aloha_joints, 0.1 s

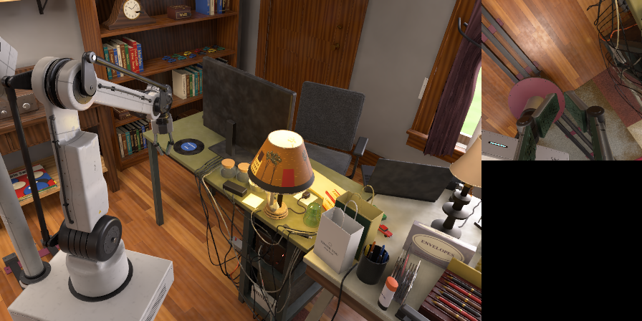R joints 0 5 121 -1 90 -31, 525 -1 295, 0 -2 -100, 52 -85 1, 10. Torso joints 266. Base. Camera -592 -571 1096, 81 19 -56, 26 -97 5
[-0.007, 0.088, 2.108, -0.015, 1.573, -0.546, 0.08, 0.266, 0.000, 0.000, 0.000]

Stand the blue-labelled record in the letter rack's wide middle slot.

[-0.003, 0.085, 2.107, -0.011, 1.571, -0.549, 0.08, 0.266, 0.015, 0.024, 0.041]
